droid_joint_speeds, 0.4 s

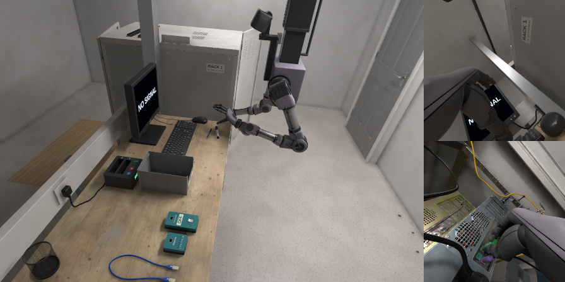R joints -4 11 75 82 39 20, 502 -443 747, 99 -4 -10, -3 -100 7, 7, tips 15 35 125, 21 56 124, 5 58 125, -12 43 56, -28 40 51. L joints -35 6 139 144 -11 -145, 386 132 1020, 96 -12 -25, -23 18 -96, 96, tips 15 12 123, 26 -105 124, 5 -106 125, -16 -106 122, -40 -102 103. Torso joints 442. Base. Camera 241 1543 1788, 10 -82 -57, -99 -16 6

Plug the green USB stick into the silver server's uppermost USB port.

[0.04, -0.01, -0.03, -0.01, 0.00, -0.01, 1.00, 0.002, 0.021, -0.013, 0.000, -0.013, -0.005, 0.000, -0.009, -0.005, 0.000, 0.000, 0.000, 0.000, 0.000, 0.000, 0.01, 0.00, 0.00, 0.01, 0.00, -0.01, 0.00, 0.000, 0.000, 0.000, 0.000, 0.000, 0.000, 0.000, 0.000, 0.000, 0.000, 0.000, 0.000, 0.000, 0.000, 0.000, 0.000, 0.000, 0.000, 0.000]
